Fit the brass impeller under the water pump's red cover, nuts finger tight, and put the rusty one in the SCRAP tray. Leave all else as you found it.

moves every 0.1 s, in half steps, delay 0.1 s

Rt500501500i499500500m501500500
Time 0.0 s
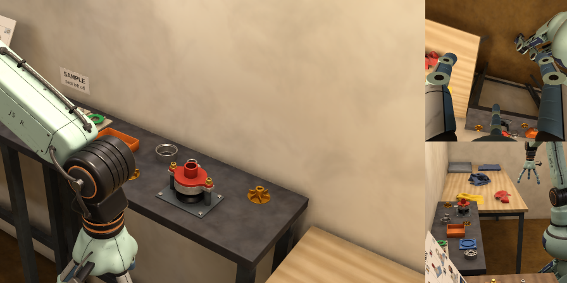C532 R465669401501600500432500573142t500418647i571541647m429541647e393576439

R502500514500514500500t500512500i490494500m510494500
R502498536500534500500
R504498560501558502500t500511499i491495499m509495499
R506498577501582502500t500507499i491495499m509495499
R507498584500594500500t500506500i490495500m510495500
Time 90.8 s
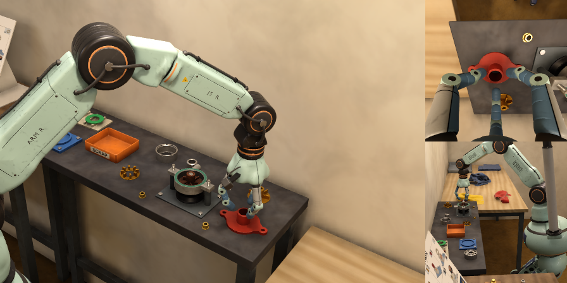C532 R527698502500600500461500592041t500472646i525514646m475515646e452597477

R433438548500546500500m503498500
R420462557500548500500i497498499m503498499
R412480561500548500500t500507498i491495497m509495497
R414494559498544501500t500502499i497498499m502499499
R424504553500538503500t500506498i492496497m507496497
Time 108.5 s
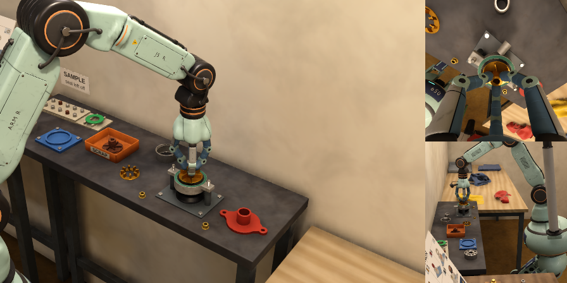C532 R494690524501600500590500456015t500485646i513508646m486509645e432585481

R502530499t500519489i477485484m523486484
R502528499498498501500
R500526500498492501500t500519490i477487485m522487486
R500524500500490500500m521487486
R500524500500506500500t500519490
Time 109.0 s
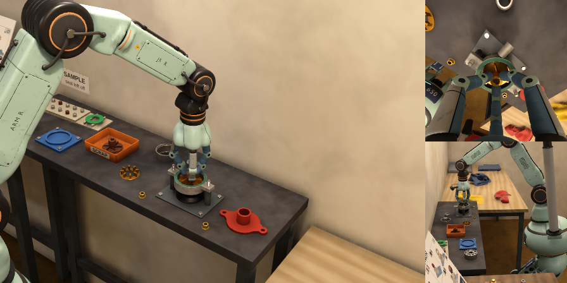C532 R495694524500600500591500460015t500485646i514507646m486508645e433586482

R500522500500522500500
R500522500498510501500
R500522500498494501500
R500522500498492501500
hold
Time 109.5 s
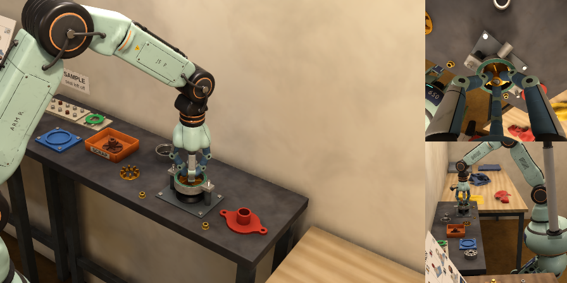C532 R494694524501600500590500456015t500485646i514507645m486509645e433587482

hold
R502510499
R500502497500500500500t500514493i482490490m516490491
R499502498t500505498i493497497m506496498
Rt500499500i500501500m499501500
R500502500t500497500i502502500m497502500
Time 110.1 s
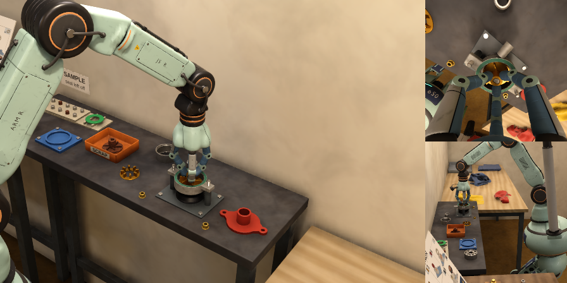C532 R494694524501600501590500456016t500485646i514507646m486509645e433586482

Rt500497499i502502499
Rm498501500
hold
Rt500498500i501501500m500499500
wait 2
R500478500t500489501i509505501m491505501
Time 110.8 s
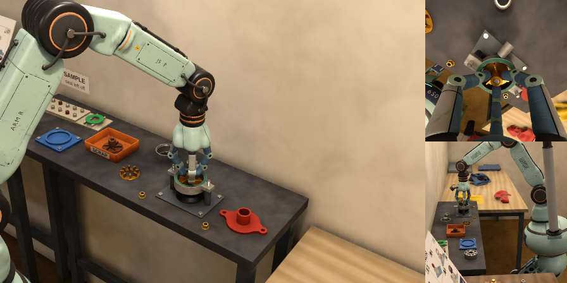C532 R494694524501600500590500456024t500480646i517510645m483511645e433586482

R503454497498504501500t500489501i510505501m490505501
R519432486498518501500i509505501m491505501
R540426473500530500500t500496500
R567448455500538500500m498501500
R583486440500542500500
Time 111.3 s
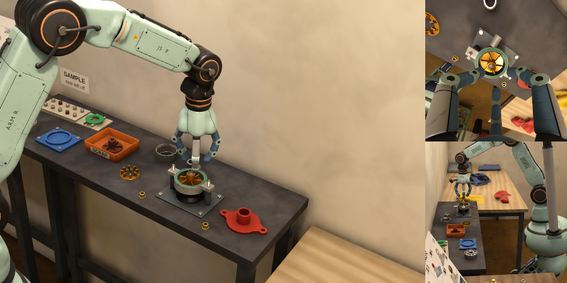C532 R499681521500600500584500445046t500469647i527515646m474515646e431584478

R592520435500544500500m499500500
R588542439500544500500
R576556447499540498500
R563564456499534498500
R540558473499526498500
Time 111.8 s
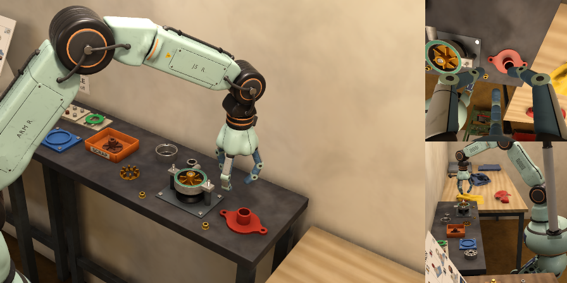C532 R522686505499600500555501417047t500468646i528516647m473516646e446592477

R518544487499516498500
R506524495
hold
hold
hold
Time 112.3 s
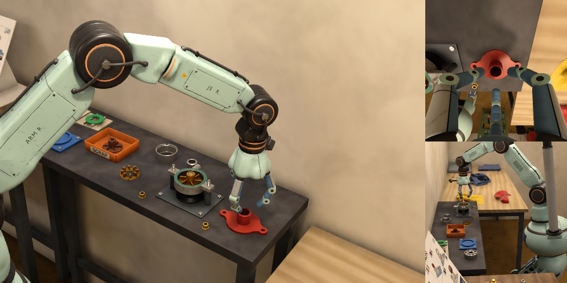C532 R527696501500600500544500410047t500468646i528516647m473516646e452597477

R498524501
R498546501
R498546501500498500500
R500532500
R500516500
